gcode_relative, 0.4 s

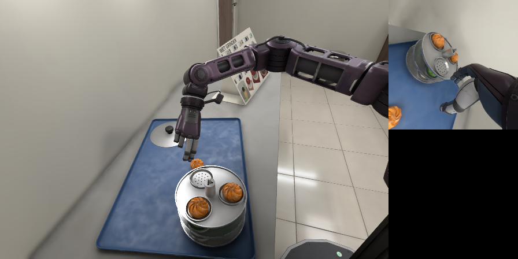R 565 -165 158, 31 6 -95, -7 100 4, 56, tips 12 5 105, 20 73 105, 5 73 105, -8 34 56, -18 33 50. Base. Camera 486 258 555, 10 -79 -61, -99 -6 -9

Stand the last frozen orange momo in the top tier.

G91 G1 X-6.2 Y-57.5 Z-63.2 A-0.1 B-0.8 C-12.5 S55.9
